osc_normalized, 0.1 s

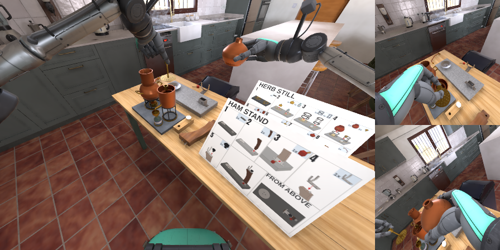R 675 -185 1141, 17 93 -34, 99 -17 2, 95, tips 14 -10 123, 20 102 125, 4 98 127, -12 97 122, -28 97 106. L 653 83 1126, 23 -41 -88, -88 -47 -2, 4, tips 16 -33 124, 16 -59 126, 7 -45 63, -10 -43 56, -22 -42 51. Base. Head 0 38. Camera 143 1 1291, 70 0 -71, 0 -100 0

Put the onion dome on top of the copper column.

[0.000, 0.000, 0.000, 0.000, 0.000, 0.000, -0.66, 0.000, 0.000, 0.000, 0.000, 0.000, 0.000, 0.000, 0.000, 0.000, 0.000, 0.000, 0.000, 0.000, 0.000, 0.000, 0.000, 0.000, 0.000, 0.000, 0.000, 0.000, 1.00, 0.000, 0.000, 0.000, 0.000, 0.000, 0.000, 0.000, 0.000, 0.000, 0.000, 0.000, 0.000, 0.000, 0.000, 0.000, 0.105, 0.077, 0.000, 0.000, 0.000]
